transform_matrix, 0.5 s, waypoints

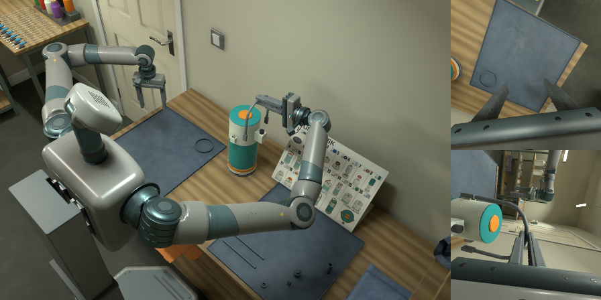R 708 -59 440, -5 99 -15, -1 15 99, 10. L 521 385 256, 0 -1 -100, -57 82 -1, 90. Base. Camera -221 -744 1393, 50 46 -73, 69 -72 1
right matrix: -0.998 -0.009 -0.054 0.708 -0.055 0.147 0.988 -0.059 -0.001 0.989 -0.147 0.440; gripper: 0.010
left matrix: -0.819 -0.573 0.005 0.521 -0.573 0.819 -0.005 0.385 -0.001 -0.007 -1.000 0.256; gripper: 0.090
base: 0.000 0.000 0.000

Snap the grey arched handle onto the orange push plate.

right matrix: -0.997 -0.045 -0.058 0.705 -0.063 0.140 0.988 -0.030 -0.037 0.989 -0.142 0.438; gripper: 0.000
left matrix: -0.819 -0.573 0.004 0.522 -0.573 0.819 -0.005 0.384 -0.001 -0.006 -1.000 0.256
